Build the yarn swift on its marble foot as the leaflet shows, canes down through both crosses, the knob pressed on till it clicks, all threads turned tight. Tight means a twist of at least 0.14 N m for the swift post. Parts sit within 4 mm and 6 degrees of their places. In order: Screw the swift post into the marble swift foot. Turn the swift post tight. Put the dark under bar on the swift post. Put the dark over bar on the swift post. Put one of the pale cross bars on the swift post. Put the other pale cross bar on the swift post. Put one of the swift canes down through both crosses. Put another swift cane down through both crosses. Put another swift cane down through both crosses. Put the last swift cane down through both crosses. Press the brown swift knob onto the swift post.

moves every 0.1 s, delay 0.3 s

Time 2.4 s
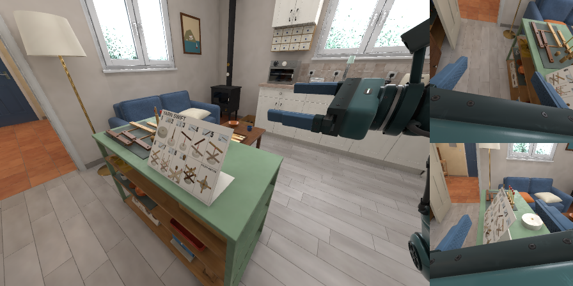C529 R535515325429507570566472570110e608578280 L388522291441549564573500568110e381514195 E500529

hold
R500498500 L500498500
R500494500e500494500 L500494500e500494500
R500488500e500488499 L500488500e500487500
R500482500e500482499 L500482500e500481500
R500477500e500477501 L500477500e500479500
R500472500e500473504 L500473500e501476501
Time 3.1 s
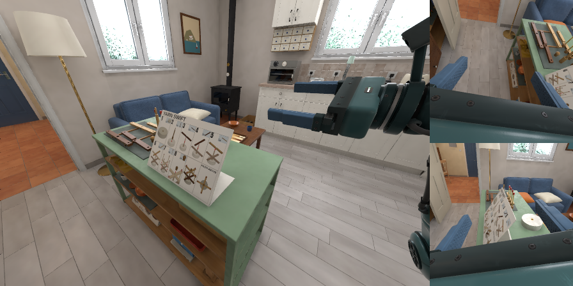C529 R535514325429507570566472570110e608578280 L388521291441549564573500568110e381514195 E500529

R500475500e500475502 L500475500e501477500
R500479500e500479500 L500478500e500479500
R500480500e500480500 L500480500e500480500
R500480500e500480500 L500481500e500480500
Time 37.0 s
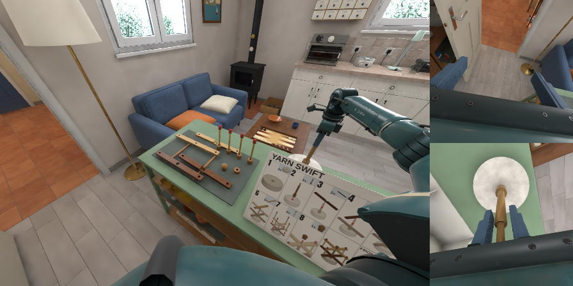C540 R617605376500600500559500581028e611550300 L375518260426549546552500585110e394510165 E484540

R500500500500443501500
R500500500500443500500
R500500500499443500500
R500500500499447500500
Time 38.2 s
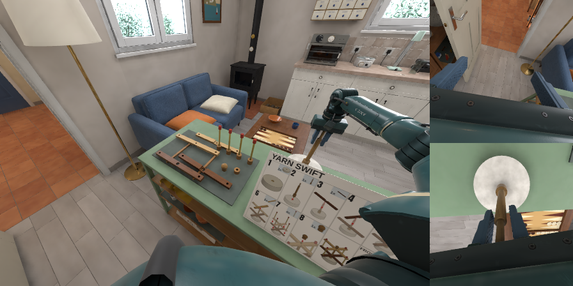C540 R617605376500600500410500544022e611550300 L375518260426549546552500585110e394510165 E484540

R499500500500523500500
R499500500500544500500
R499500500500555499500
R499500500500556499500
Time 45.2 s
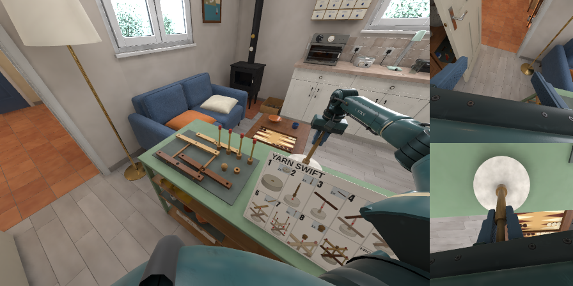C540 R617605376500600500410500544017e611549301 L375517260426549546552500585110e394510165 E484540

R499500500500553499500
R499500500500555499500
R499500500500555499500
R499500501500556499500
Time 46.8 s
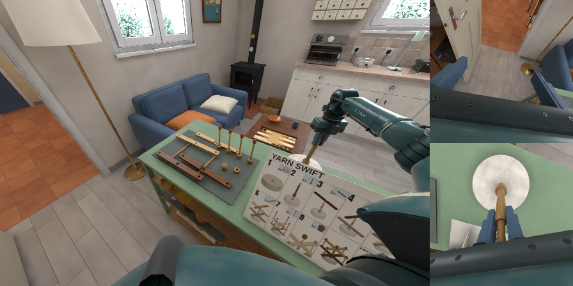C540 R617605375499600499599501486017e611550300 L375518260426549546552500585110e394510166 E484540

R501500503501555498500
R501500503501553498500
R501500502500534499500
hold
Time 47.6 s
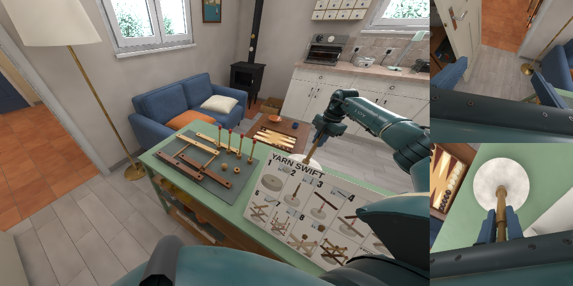C540 R617605375500600500523500403017e611551300 L375517260426549546552500585110e394510165 E484540

hold
hold
hold
hold
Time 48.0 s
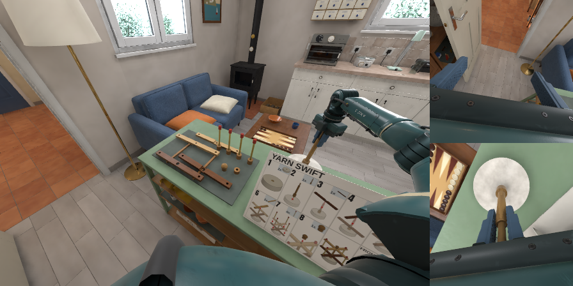C540 R617605375500600500523500403017e611551300 L375517260426549546552500585110e394510165 E484540

hold
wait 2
R501493500
R501484500
R500473500
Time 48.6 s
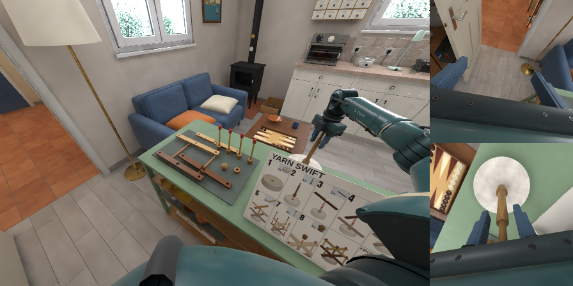C540 R617605375500600500522500402040e611551300 L375518260426549546552500585110e394510165 E484540

R499465501
R499459502
R496460503500500499500
R485465506
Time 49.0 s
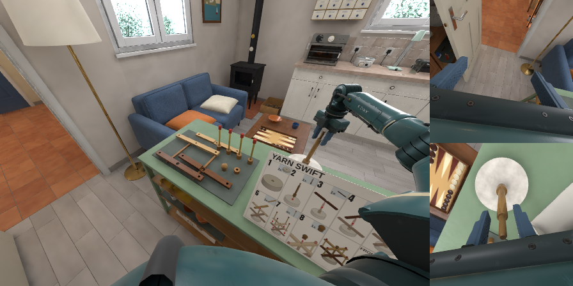C540 R617599375500600500522500402040e611549300 L375517260426549546552500585110e394510165 E484540

R472471510
R464482514
R464493517
R473501517
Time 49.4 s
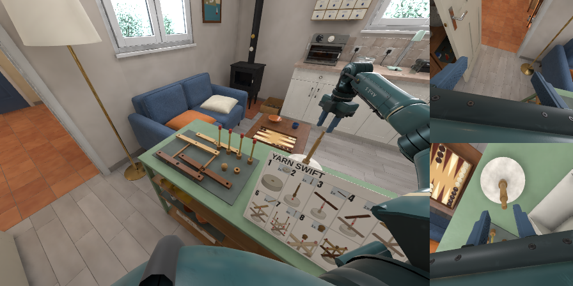C540 R614583377500600501522501402040e609544303 L375517260426549546552500585110e394510165 E484540

R484504516
R493504510
hold
R500500500
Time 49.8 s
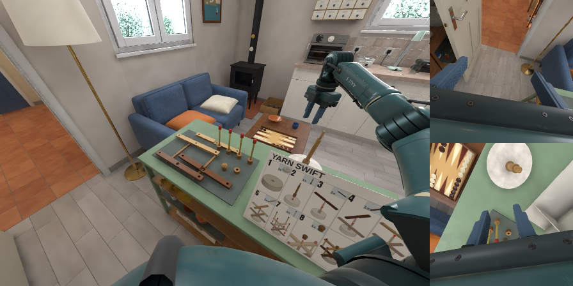C540 R600578383500600500522500402040e601542310 L375518260426549546552500585110e394510165 E484540

hold
hold
B501502499
B501505497
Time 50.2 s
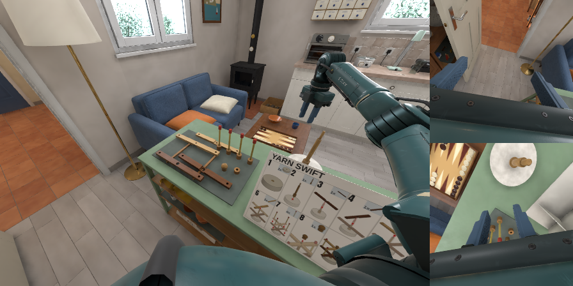C540 R598579386500600500522500402040e598542313 L375518260426549546552500585110e394510165 E484540

B502509495
B504513493
B505516491
B506520488
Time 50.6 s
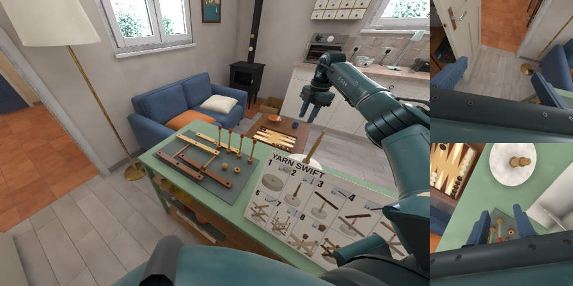C540 R598579386500600500522500402040e598542313 L375517260426549546552500585110e394510165 E484540

B507523487
B508526485
B509528484
B510531482
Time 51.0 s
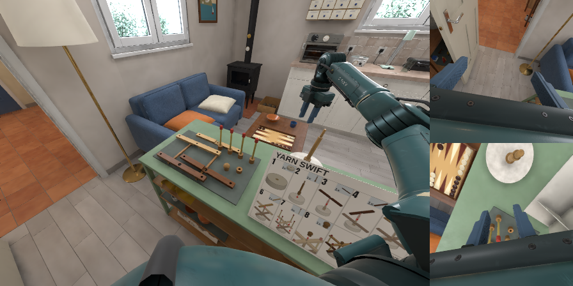C540 R598579386500600500522500402040e599542313 L375517260426549546552500585110e395510165 E484540

B511533481
B511535480
B511537479
B511538478
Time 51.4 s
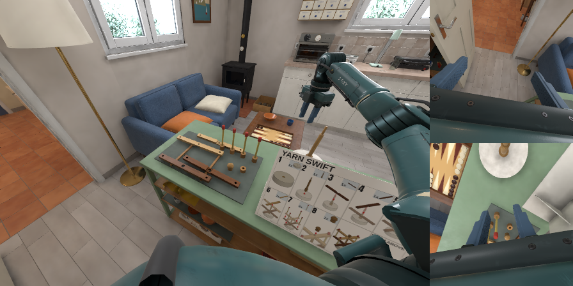C540 R598579386500600500522500402040e599542313 L375517260426549546552500585110e396510165 E484540

B512538478
B513539477
B513539477
B512539478
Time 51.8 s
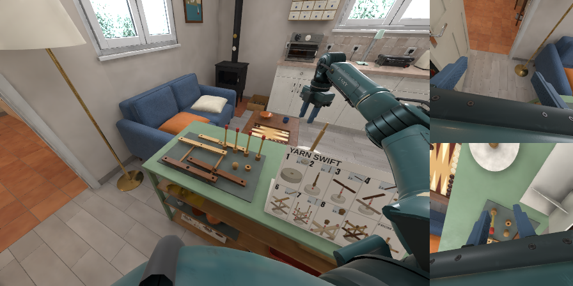C540 R598579386500600500522500402040e599542313 L375518260426549546552500585110e397510165 E484540

B512538478
B512538478
B511536479
B511535480
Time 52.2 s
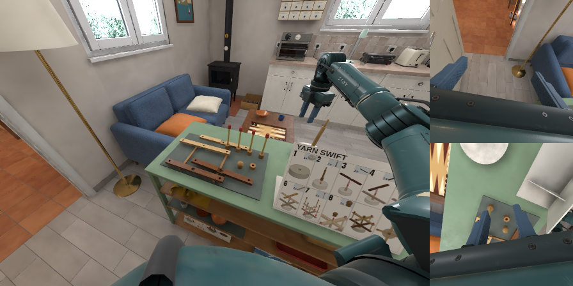C540 R598579386500600500522500402040e599542313 L375518260426549546552500585110e397510165 E484540

B510533481
B510531482
B509528484
B508525485
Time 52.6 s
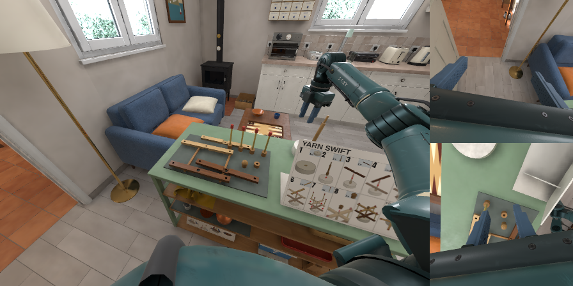C540 R598579386500600500522500402040e599542313 L375518260426549546552500585110e396510165 E484540

B507523487
B506519489
B504516491
B503512493
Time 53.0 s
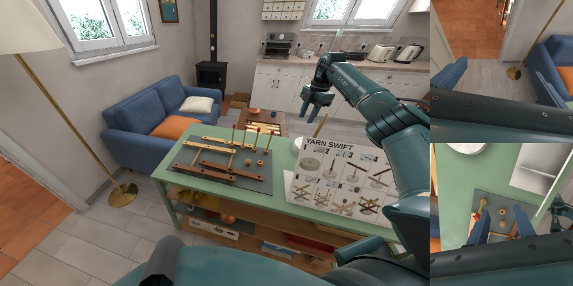C540 R598579386500600500522500402040e599542313 L375518260426549546552500585110e396510165 E484540

B503509495
hold
hold
hold
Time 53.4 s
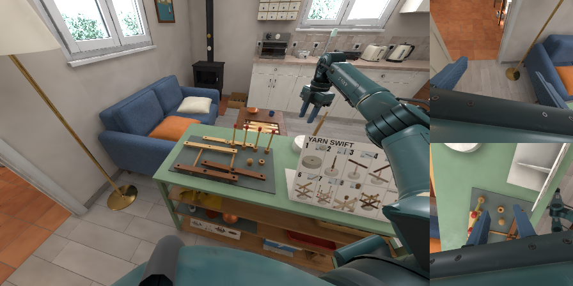C540 R598579386500600500522500402040e598542313 L375518260426549546552500585110e395510165 E484540

hold
hold
R497502502501497500500
R493504503503494500500
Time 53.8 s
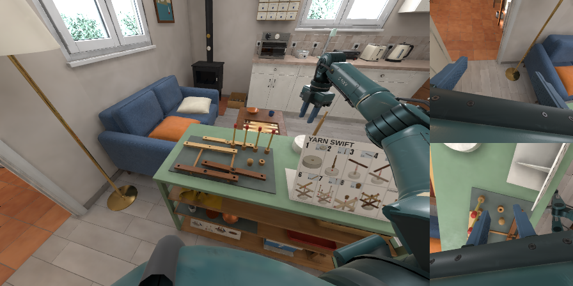C540 R598579386500600500522500402040e598542313 L375517260426549546552500585110e394510165 E484540

R488507506505489500500
R484509508507485500500
R482510509508483500500
R482510509508482500500
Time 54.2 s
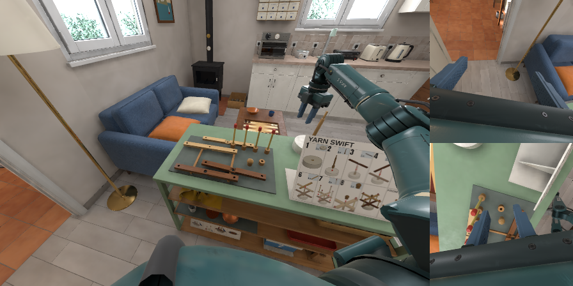C540 R596580387500600503528503404040e598543312 L375517260426549546552500585110e394510165 E484540

R481510510508482500500
R481511510508483500500
R481510509508483500500
R481510508508482500500
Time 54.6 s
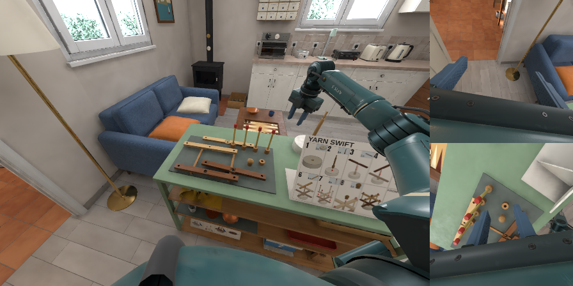C540 R589584391499599515552513415040e601546310 L375517260426549546552500585110e394510165 E484540

R481510507508482501500
R481510506508482501500
R480509504508482500500
R480508503508483500500
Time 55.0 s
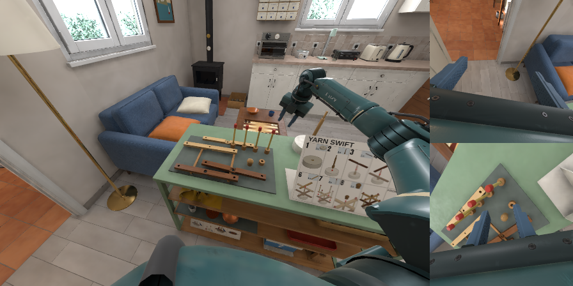C540 R580589395494597525571522433040e602549309 L375518260426549546552500585110e394510165 E484540

R480508502508483500500
R481509501508482500500
R481508500508482500500
R480508498508483500500
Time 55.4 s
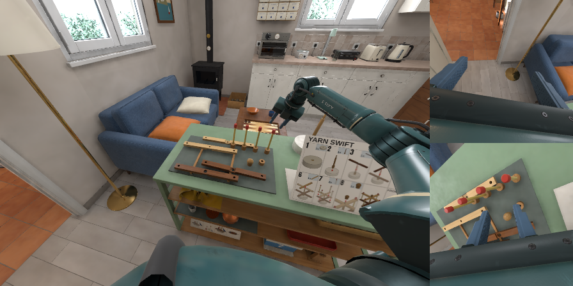C540 R572593396486593534586529457040e603552307 L375518260426549546552500585110e394510165 E484540

R479508497508483500500
R480508496508482500500
R480508495507482501500
R480508494508483501500
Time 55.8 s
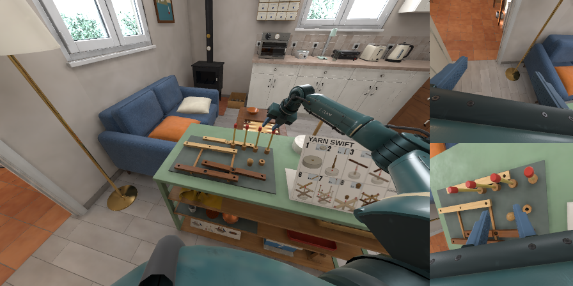C540 R564596396477589540594532485040e605555305 L375518260426549546552500585110e394510165 E484540

R480508492508483500500
R482509492508482500500
R482510491508482500500
R482512490508483500500
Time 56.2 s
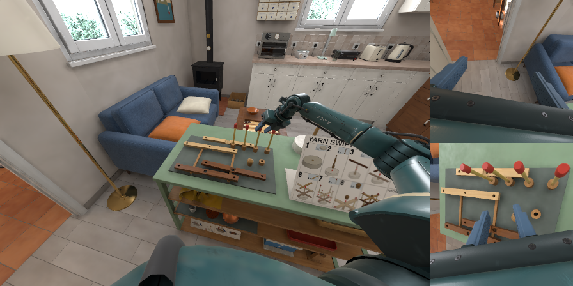C540 R556599394467584543594532510040e606557303 L375518260426549546552500585110e394510165 E484540

R482513489508482500500
R484514489508482500500
R484516488508482500500
R485517487507483500500
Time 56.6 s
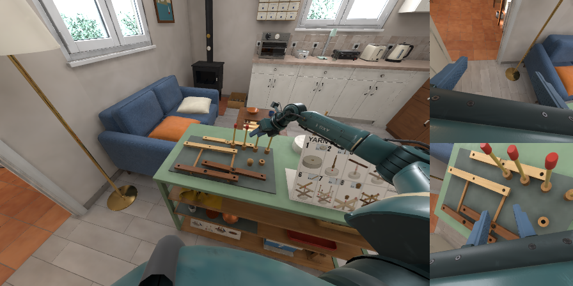C540 R547604390455579542587528540040e608560301 L375518260426549546552500585110e394510165 E484540

R486519486507483500500
R487520486508482501500
R488521485508482501500
R488521484508482500500
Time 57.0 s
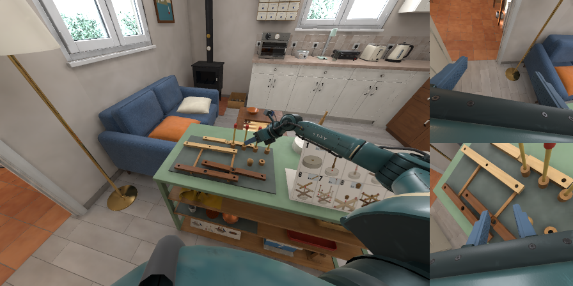C540 R541610386446575539575522562040e608564299 L375518260426549546552500585110e394510165 E484540

R488522483508482500500
R488522484508482500500
R489522484508483500500
R489521484508484500500
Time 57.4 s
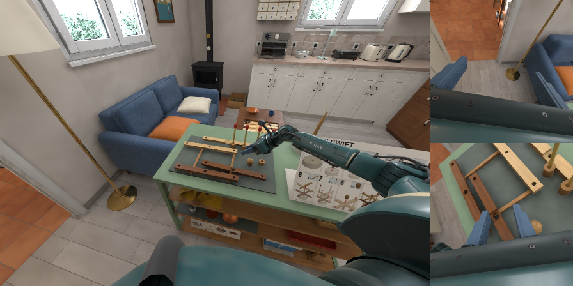C540 R535620378436570531554513583040e607568297 L375517260426549546552500585110e394510165 E484540

R492517487506487500500
R495511492504491500500
R497505496502495500500
hold
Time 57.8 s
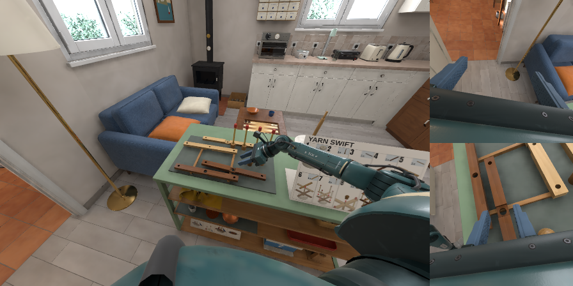C540 R531630372429567522532502595040e605574295 L375518260426549546552500585110e394510165 E484540

hold
R502506501499501497500
R503512501499501495500
R504519502498500492500
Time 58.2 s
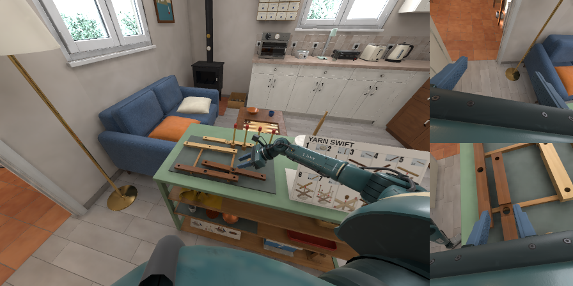C540 R530632370428567519526500597040e604576295 L375518260426549546552500585110e394510165 E484540

R505524502497500490500
R504522502498500492500
R502518500
R500515500
